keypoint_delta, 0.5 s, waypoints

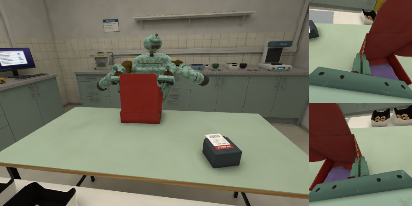R -239 273 977, 17 57 -81, -98 0 -21, 3. L 38 272 940, -39 57 -73, -88 1 48, 3. Base. Camera 487, -1 35 94, 100 2 0

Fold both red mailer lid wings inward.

R555524527439474473429476490 L455525540552472457566474471 B500500500
